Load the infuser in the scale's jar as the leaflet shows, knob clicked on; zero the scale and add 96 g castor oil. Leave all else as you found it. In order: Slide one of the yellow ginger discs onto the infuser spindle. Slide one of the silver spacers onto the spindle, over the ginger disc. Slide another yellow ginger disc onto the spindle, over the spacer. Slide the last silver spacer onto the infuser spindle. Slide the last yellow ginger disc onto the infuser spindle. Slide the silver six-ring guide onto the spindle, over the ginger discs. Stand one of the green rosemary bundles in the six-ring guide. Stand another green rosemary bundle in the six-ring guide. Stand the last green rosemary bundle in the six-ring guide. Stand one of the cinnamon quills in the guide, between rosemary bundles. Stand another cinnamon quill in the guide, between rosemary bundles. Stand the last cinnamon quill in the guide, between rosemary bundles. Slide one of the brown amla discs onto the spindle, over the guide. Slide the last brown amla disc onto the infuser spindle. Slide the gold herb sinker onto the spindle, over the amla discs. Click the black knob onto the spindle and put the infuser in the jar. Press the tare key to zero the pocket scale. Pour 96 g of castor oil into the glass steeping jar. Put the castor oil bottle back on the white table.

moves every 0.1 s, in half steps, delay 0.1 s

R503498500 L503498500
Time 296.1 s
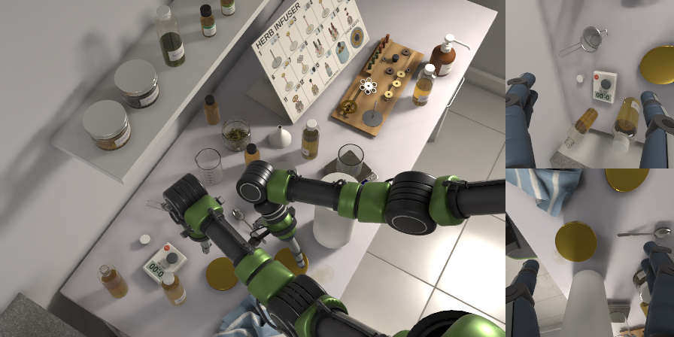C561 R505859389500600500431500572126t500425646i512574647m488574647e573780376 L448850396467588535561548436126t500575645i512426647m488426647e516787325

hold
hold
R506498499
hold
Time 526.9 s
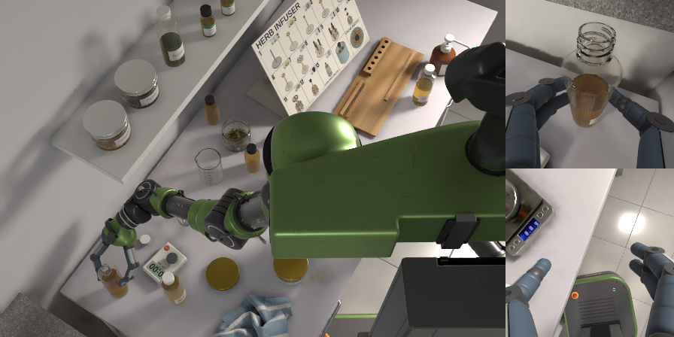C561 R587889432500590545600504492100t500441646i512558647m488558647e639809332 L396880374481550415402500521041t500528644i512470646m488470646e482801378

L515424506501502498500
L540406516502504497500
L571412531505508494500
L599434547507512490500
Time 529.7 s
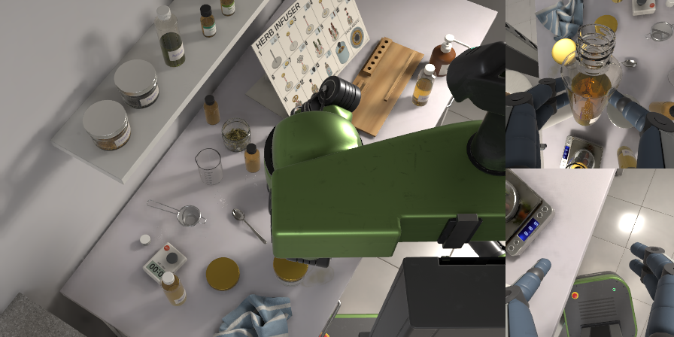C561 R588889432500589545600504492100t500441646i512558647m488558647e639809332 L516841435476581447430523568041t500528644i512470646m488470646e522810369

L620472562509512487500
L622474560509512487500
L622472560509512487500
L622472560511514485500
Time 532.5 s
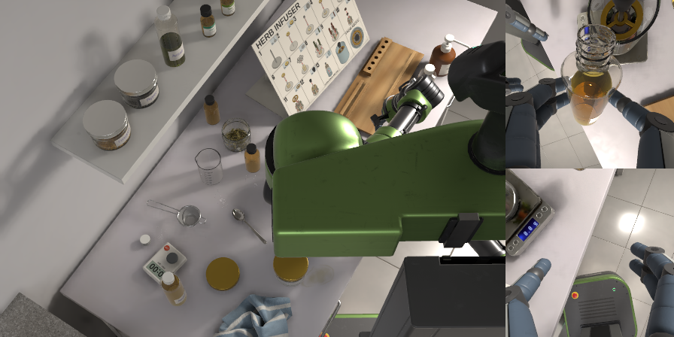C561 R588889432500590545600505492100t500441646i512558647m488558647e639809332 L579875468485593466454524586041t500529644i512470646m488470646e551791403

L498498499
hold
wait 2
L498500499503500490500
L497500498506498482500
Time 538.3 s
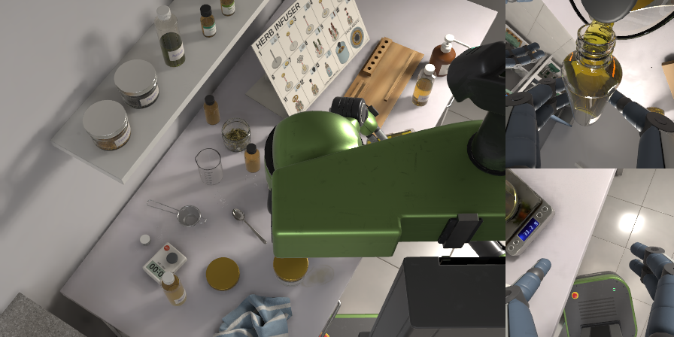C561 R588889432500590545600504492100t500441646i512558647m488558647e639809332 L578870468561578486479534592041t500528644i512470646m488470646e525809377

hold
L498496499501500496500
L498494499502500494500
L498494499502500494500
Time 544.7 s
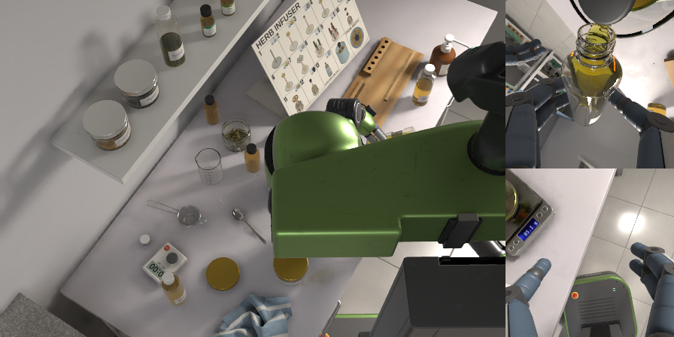C561 R588889432500590545600504492100t500441646i512558647m488558647e639809332 L578869468565575486480534592041t500528644i512470646m488470646e524809376

hold
hold
hold
hold
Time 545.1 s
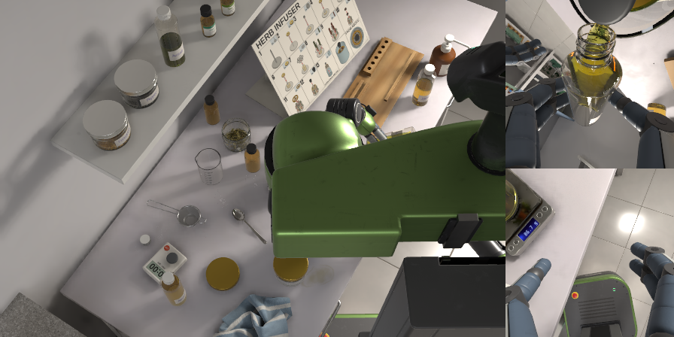C561 R588889432500590545600504492100t500441646i512558647m488558647e639809332 L578869468565575486480534592041t500528644i512470646m488470646e524809376

hold
hold
hold
hold
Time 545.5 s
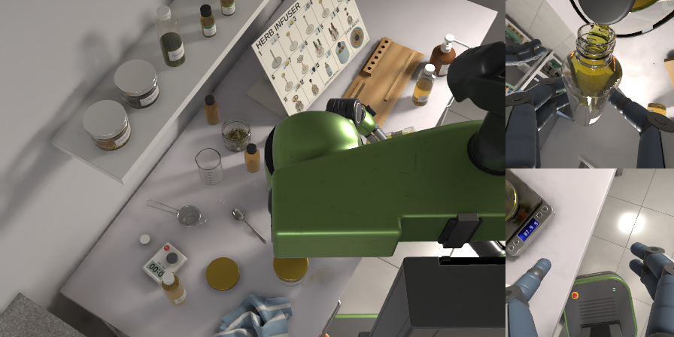C561 R588889432500590545600504492100t500441646i512558647m488558647e639809332 L578869468565575486480534592041t500528644i512470646m488470646e524809376

hold
hold
hold
hold
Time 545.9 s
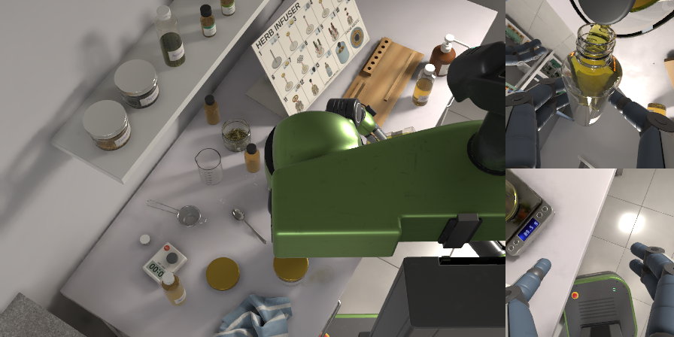C561 R588889432500590545600504492100t500441646i512558647m488558647e639809332 L578869468565575486480534592041t500528644i512470646m488470646e524809376

hold
hold
hold
hold
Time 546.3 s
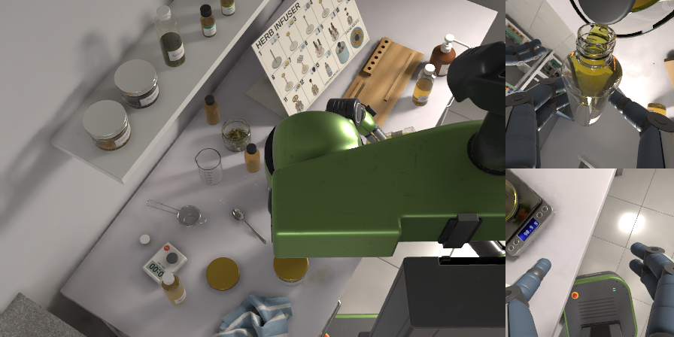C561 R588889432500590545600504492100t500441646i512558647m488558647e639809332 L578869468565575486480534592041t500528644i512470646m488470646e524809376

hold
hold
hold
hold
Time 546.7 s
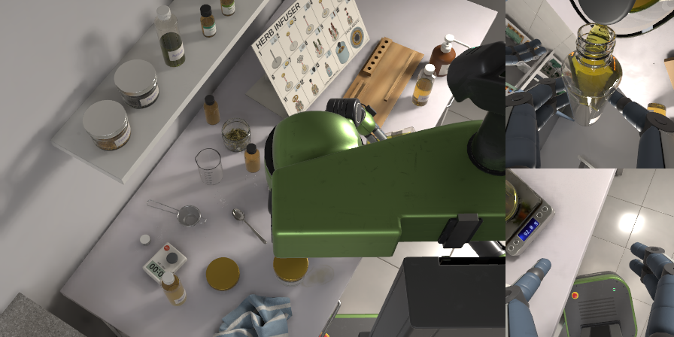C561 R588889432500590545600504492100t500441646i512558647m488558647e639809332 L578869468565575486480534592041t500528644i512470646m488470646e524809376

hold
hold
hold
hold
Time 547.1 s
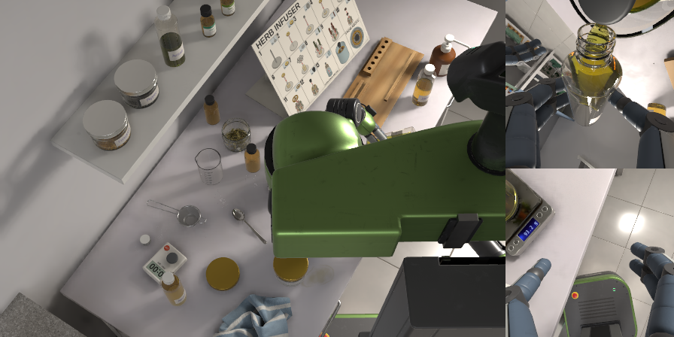C561 R588889432500590545600504492100t500441646i512558647m488558647e639809332 L578869468565575486480534592041t500528644i512470646m488470646e524809376

hold
hold
hold
hold
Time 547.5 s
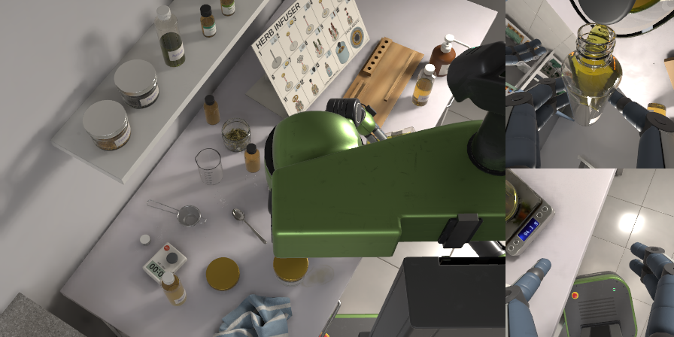C561 R588889432500590545600504492100t500441646i512558647m488558647e639809332 L578869468565575486480534592041t500528644i512470646m488470646e524809376

hold
hold
hold
hold
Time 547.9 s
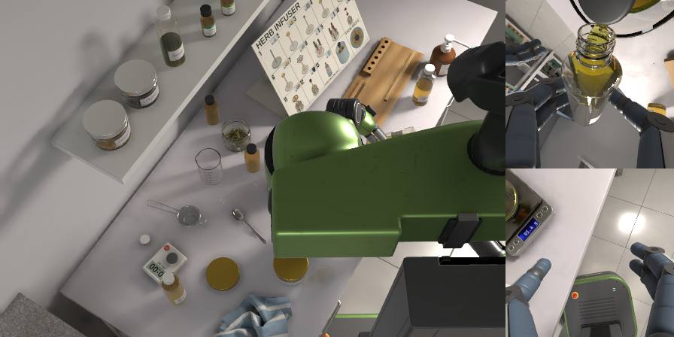C561 R588889432500590545600504492100t500441646i512558647m488558647e639809332 L578869468565575486480534592041t500528644i512470646m488470646e524809376

hold
L502508497497500515500
L504518498493500530500
L506526499490500542500
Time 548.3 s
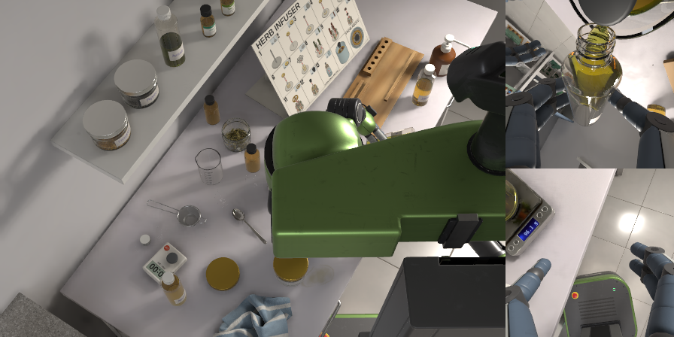C561 R588889432500590545600504492100t500441646i512558647m488558647e639809332 L578870468563577485479534592041t500528644i512470646m488470646e524809377

L506528499489500546500
L504524501489500546500
L503522500491500547500
L503518500491500547500
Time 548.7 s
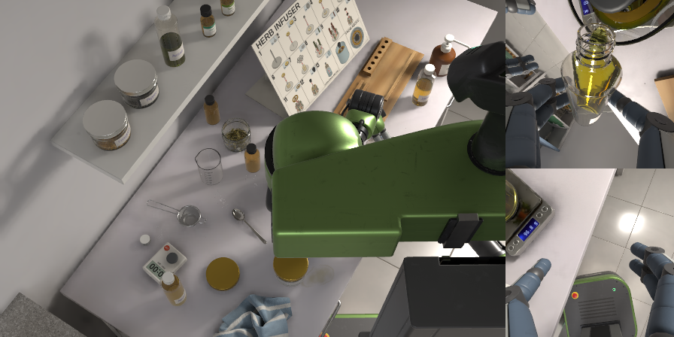C561 R588889432500590545600504492100t500441646i512558647m488558647e639809332 L578875468542589480471534589041t500528644i512470646m488470646e529807382

L503512500491500547500
L504504501489500546500
L504498501489500546500
L506492499488500548500
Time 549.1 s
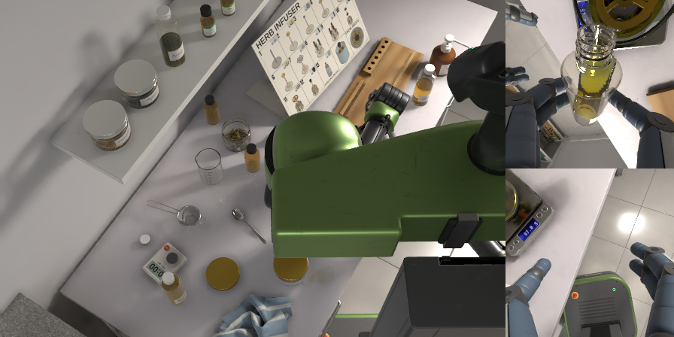C561 R588889432500589545600504492100t500441646i512558647m488558647e639809332 L578877468517595475462530587041t500528644i512470646m488470646e536803390

L504490498490500545500
L501490498494500533500
hold
hold
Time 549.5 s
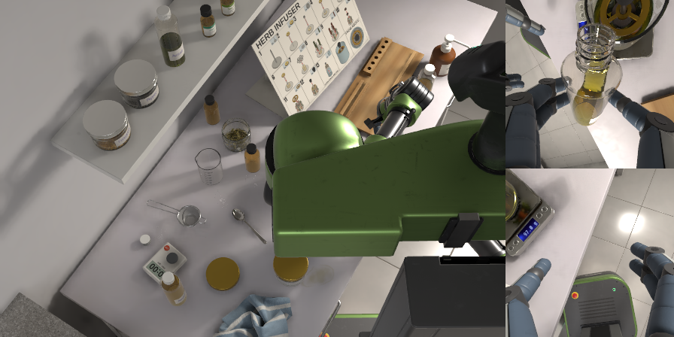C561 R588889432500590545600504492100t500441646i512558647m488558647e639809332 L578876468495595470456525586041t500528644i512470646m488470646e545796398

L498496499499500502500
hold
hold
hold
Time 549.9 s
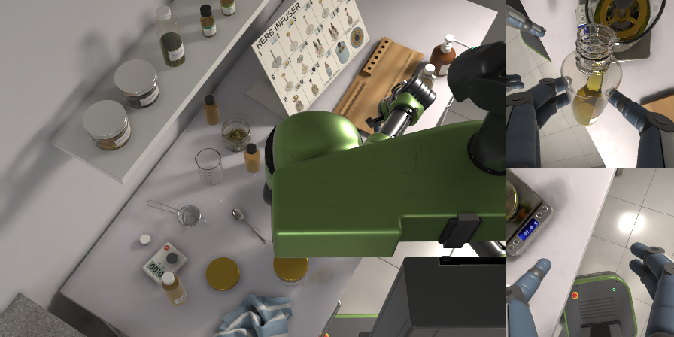C561 R588889432500589545600504492100t500441646i512558647m488558647e639809332 L578876468493595469455525586041t500528644i512470646m488470646e547795399

hold
L500498497
hold
hold
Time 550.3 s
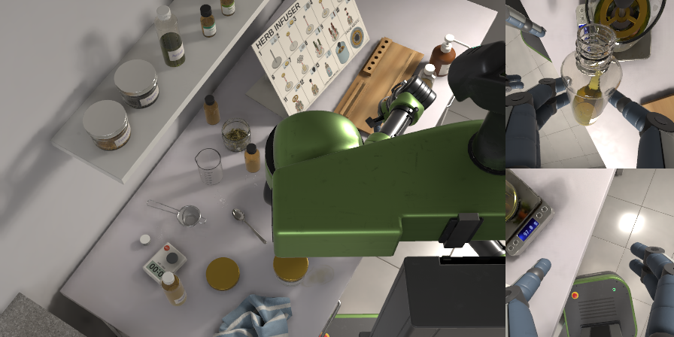C561 R588889432500590545600505492100t500441646i512558647m488558647e639809332 L578876468493595469455525586041t500528644i512470646m488470646e547795399

hold
hold
hold
hold
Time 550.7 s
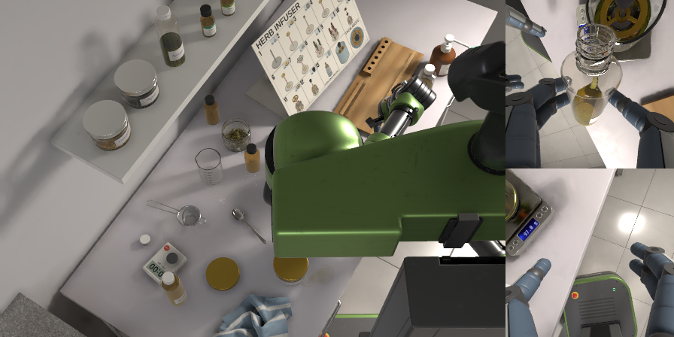C561 R588889432500590545600505492100t500441646i512558647m488558647e639809332 L578876468493595469455525586041t500528644i512470646m488470646e547795399

hold
hold
hold
hold
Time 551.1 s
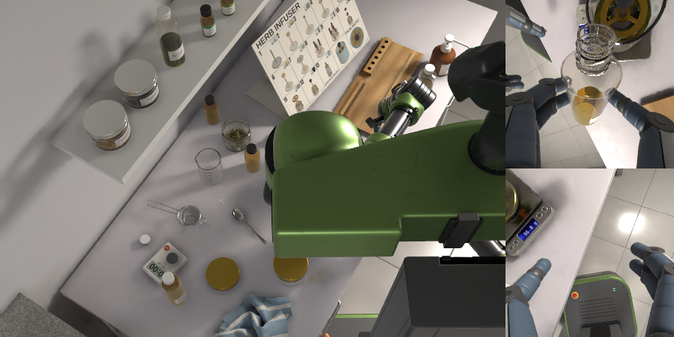C561 R588889432500590545600505492100t500441646i512558647m488558647e639809332 L578876468493595469455525586041t500528644i512470646m488470646e547795399

hold
hold
L498452499
L498406499
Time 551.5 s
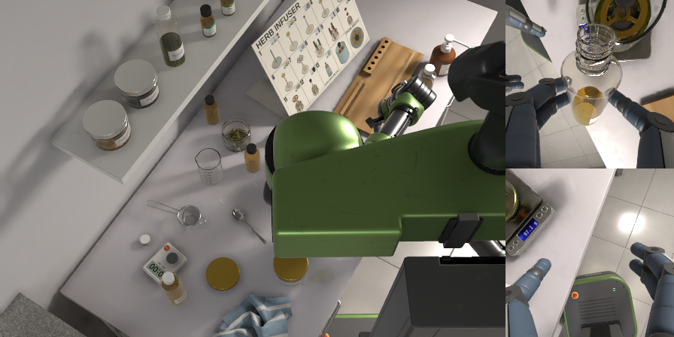C561 R588889432500590545600505492100t500441646i512558647m488558647e639809332 L578876468493595469455525586041t500528644i512470646m488470646e547795399

L498368499
L496358495
L490358490
L481360486499498502500
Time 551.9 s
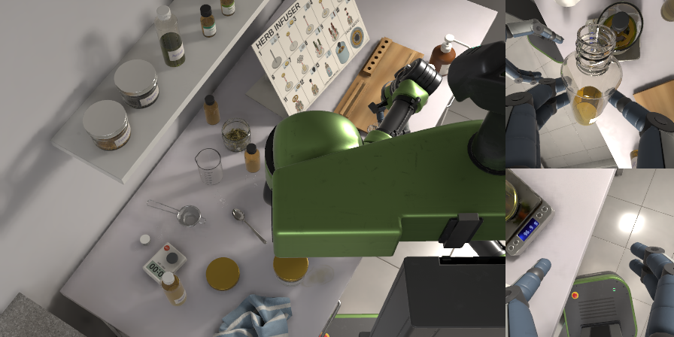C561 R588889432500589545600505492100t500441646i512558647m488558647e639809332 L578856468494595470455525586041t500528644i512470646m488470646e545797396

L458376477496496505500
L434402465493492507500
L407444451490490510500
L389480442489488512500
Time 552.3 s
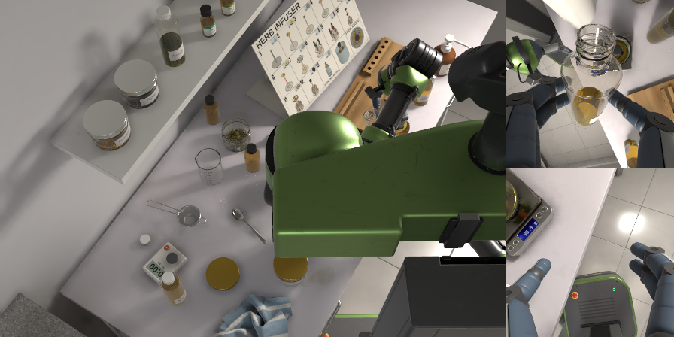C561 R588889432500590545600505492100t500441646i512558647m488558647e639809332 L571837464492594468452525584041t500528644i512470646m488470646e543799394

L377506434488486513500
L373516433489486515500
L374518432489486515500
L375518435491486513500
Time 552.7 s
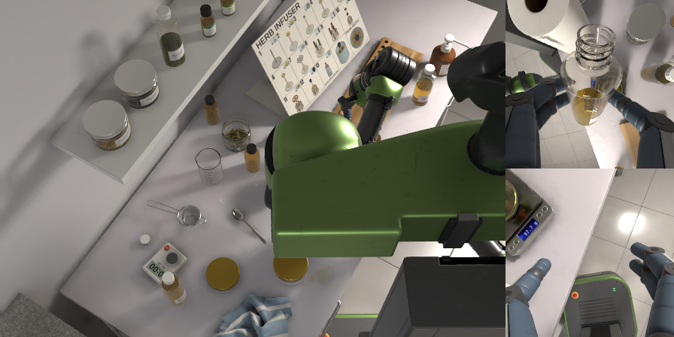C561 R588889432500590545600505492100t500441646i512558647m488558647e639809332 L552837454489592462444526579041t500528644i512470646m488470646e534804387

L376518433489484515500
L375520435489486515500
L376520433489486515500
L376520433491486513500
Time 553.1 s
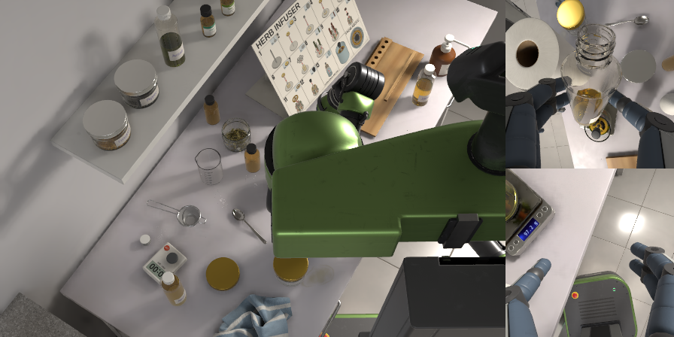C561 R588889432500590545600505492100t500441646i512558647m488558647e639809332 L531840443485589456436526572041t500528644i512470646m488470646e526809377

L376518433491486513500
L375518435491486513500
L375518435489486515500
L375520435489486515500
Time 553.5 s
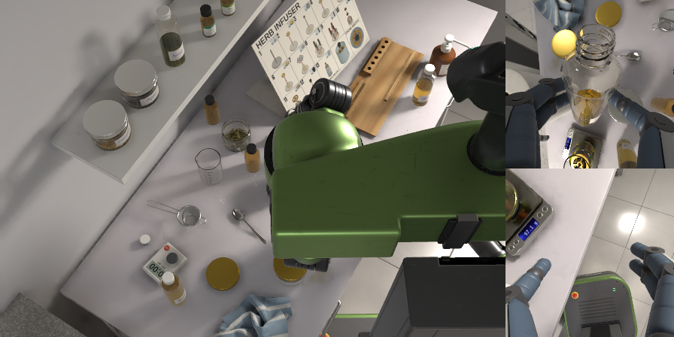C561 R588889432500590545600504492100t500441646i512558647m488558647e639809332 L510844432484585450429525565041t500528644i512470646m488470646e521811367

L376520433491486516500
L376520433491486516500
L376518433491486516500
L375518435491488513500
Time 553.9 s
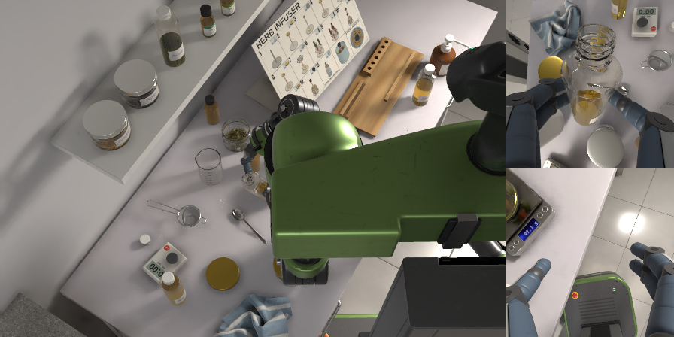C561 R588889432500590545600504492100t500441646i512558647m488558647e639809332 L490847422482581444421522558041t500528644i512470646m488470646e518812358

L375518435491488513500
L375520435491488513500
L376520433491486516500
L376520433491486516500
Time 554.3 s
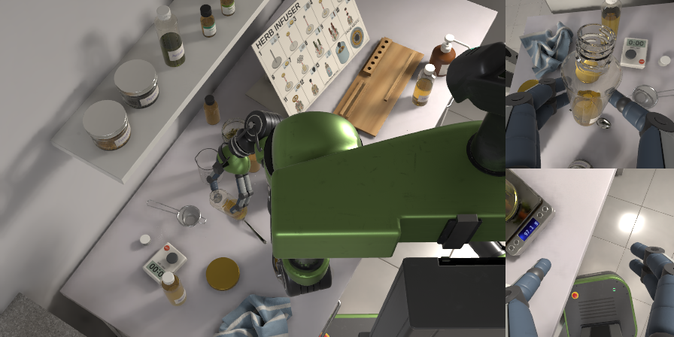C561 R588889432500590545600504492100t500441646i512558647m488558647e639809332 L469850411481576438416520550041t500528644i512470646m488470646e518812354

L375518435491486516500
L375518435489488515500
L375520435489488515500
L375520435491488516500
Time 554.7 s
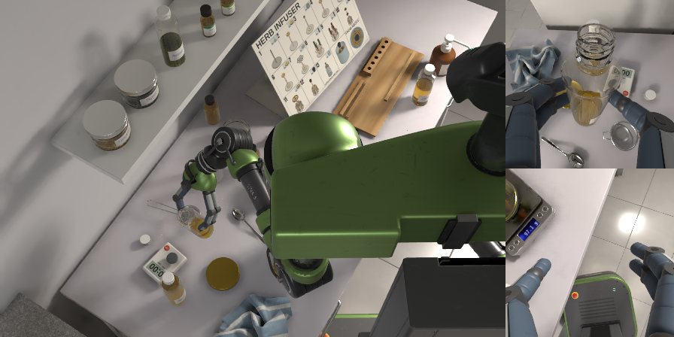C561 R588889432500590545600504492100t500441646i512558647m488558647e639809332 L449853400481571432410516542041t500528644i512470646m488470646e518812355

L373518436491488516500
L375518435492488514500
L373518436492488514500
L375520435492486514500
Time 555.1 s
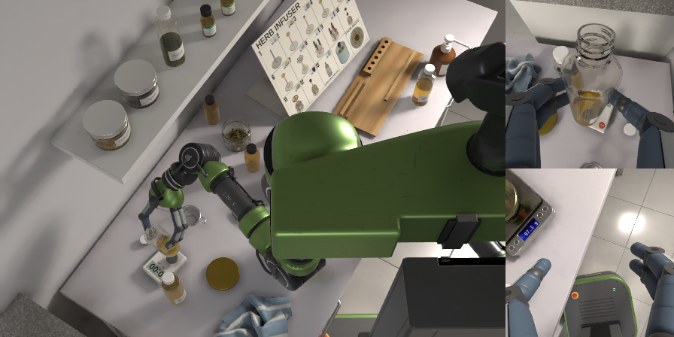C561 R588889432500590545600504492100t500441646i512558647m488558647e639809332 L428857389481566427407511534041t500528644i512470646m488470646e513812359

L373520436491486516500
L375522437489488515500
L383538440491488513500
L397558448492490511500
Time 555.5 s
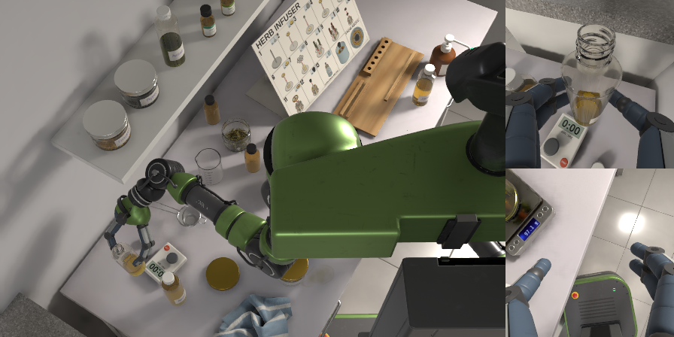C561 R588889432500590545600504492100t500441646i512558647m488558647e639809332 L408860379483560422403505525041t500528644i512470646m488470646e503810365

L430590464
L462608480
L487594493
L498562499
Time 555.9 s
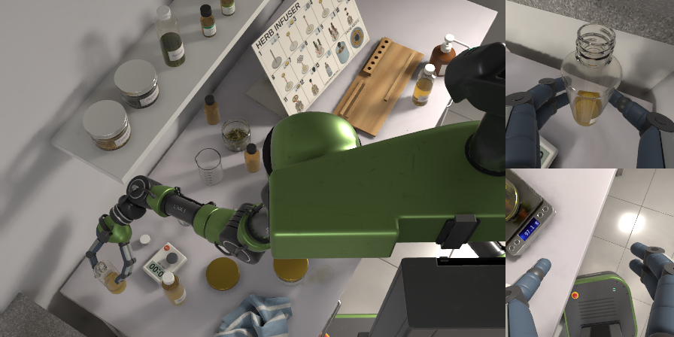C561 R587889432500590545600504492100t500441646i512558647m488558647e639809332 L396875373484557419402503521041t500528644i512470646m488470646e490805372

L500530500
hold
L501502498502500501500
hold
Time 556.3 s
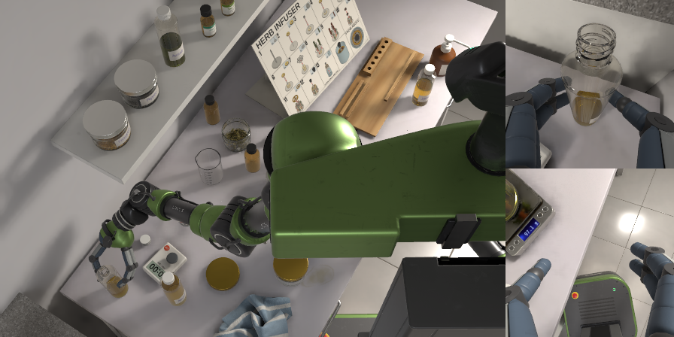C561 R588889432500590545600504492100t500441646i512558647m488558647e639809332 L396880373483557420402502522041t500528644i512470646m488470646e485803374

hold
hold
hold
hold
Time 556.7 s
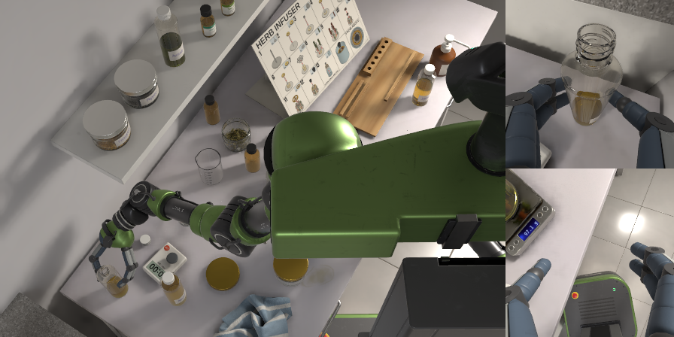C561 R588889432500590545600504492100t500441646i512558647m488558647e639809332 L396880373483557420402502522041t500528644i512470646m488469646e485803374

hold
L501502498t500486496i500512497m500513497
L500504500t500499500i500501500m500501500
Lt500501500i500499500m500499500
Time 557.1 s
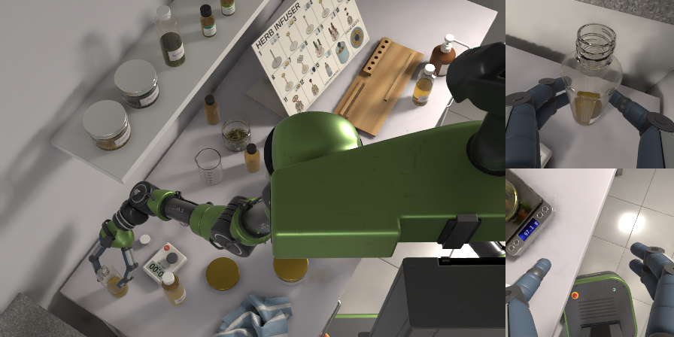C561 R588889432500590545600504492100t500441646i512558647m488558647e639809332 L396880373483557420402502522042t500529644i512470646m488469646e485803374

L500502500t500502500i500498500m500498500
L501494508t500503500i500497500m500497500
L504484518t500508500i500493500m500493500
L507478527t500512501i500489500m500489500
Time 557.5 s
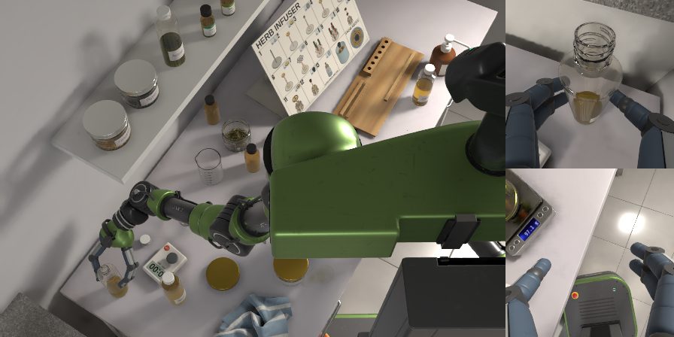C561 R587889432500590545600504492100t500441646i512558647m488558647e639809332 L396881374483557420402502521048t500532644i512467646m488466647e484803375

L509474531m500492500
L512470535i500495500
L511466543t500503500
L512458548
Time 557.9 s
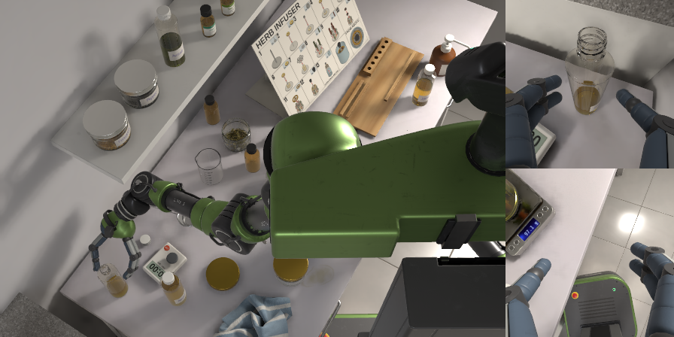C561 R588889432500590545600504492100t500441646i512558647m488558647e639809332 L397877379483557420402502522068t500543645i512457647m488457647e486803376

L513450551
L514444549
L514440549
L512440548
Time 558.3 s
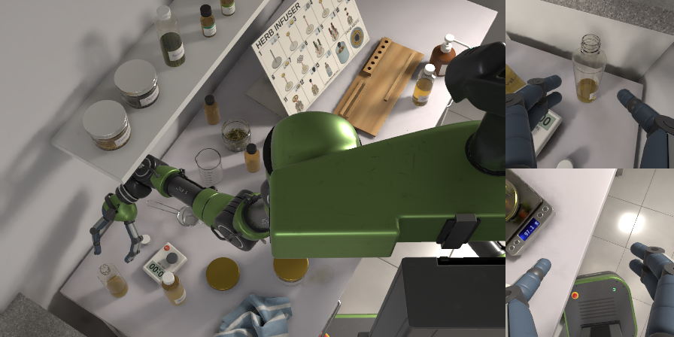C561 R587889432500590545600504492100t500441646i512558647m488558647e639809332 L399869388483557420402502522069t500544645i512457647m488457647e487803378

L512442545
L508458533
hold
hold
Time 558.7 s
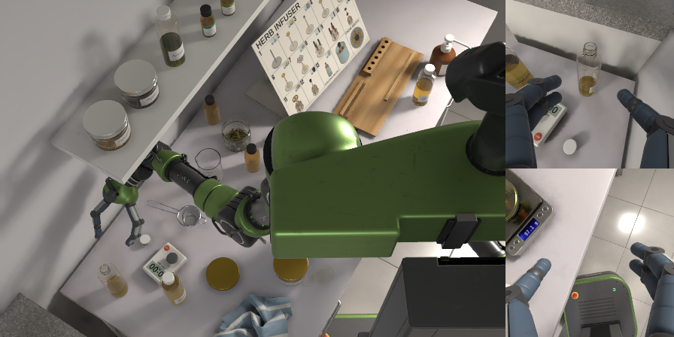C561 R588889432500590545600504492100t500441646i512558647m488558647e639809332 L400861395483557420402502522069t500544645i512457647m488457647e488803380

hold
hold
hold
hold
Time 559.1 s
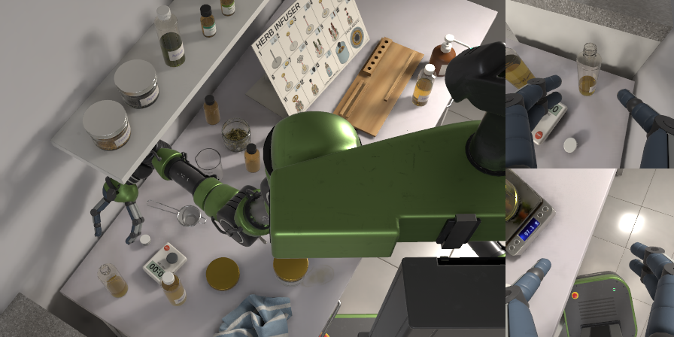C561 R587889432500589545600504492100t500441646i512558647m488558647e639809332 L401860395483557420402502522069t500544645i512457647m488457647e488803380

L504496498
hold
hold
hold
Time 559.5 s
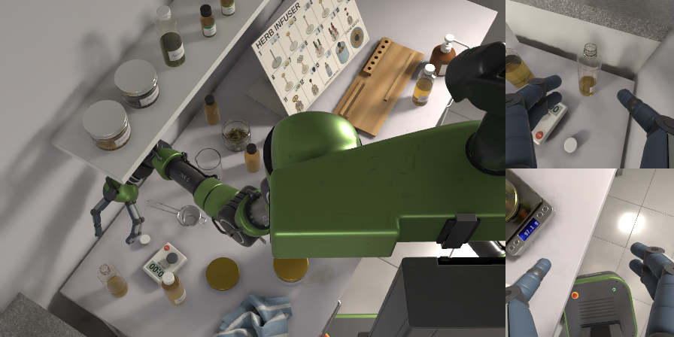C561 R588889432500590545600504492100t500441646i512558647m488558647e639809332 L401860395483557420402502522069t500544645i512457647m488457647e489803380

hold
hold
hold
hold
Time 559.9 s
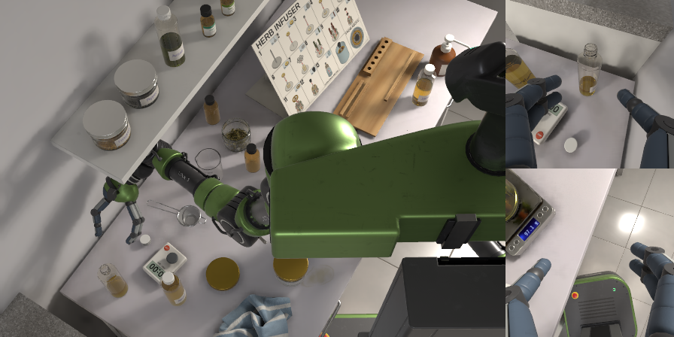C561 R588889432500590545600504492100t500441646i512558647m488558647e639809332 L401860395483557420402502522069t500544645i512457647m488457647e489803380

hold
hold
hold
hold
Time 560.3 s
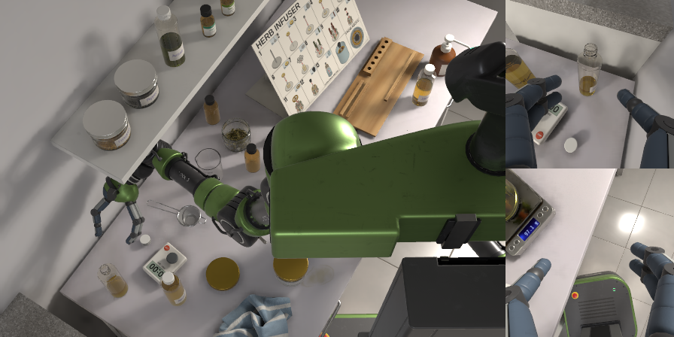C561 R588889432500590545600504492100t500441646i512558647m488558647e639809332 L401860395483557420402502522069t500544645i512457647m488457647e489803380

hold
hold
hold
hold
